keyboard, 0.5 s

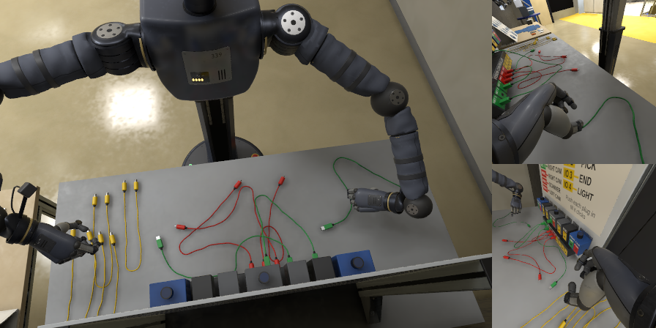R -390 814 163, 32 88 34, 73 0 -68, 14, tips 17 26 106, 18 68 107, 6 43 74, -10 40 66, -22 40 59. L 388 1022 354, 0 90 43, 100 1 -2, 14, tips 15 -26 124, 15 -67 126, 6 -43 75, -10 -40 66, -21 -39 59. Base. Camera 1108, 1 91 41, 100 -1 0

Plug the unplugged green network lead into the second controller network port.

L> a1 f6 s19 q19 j7
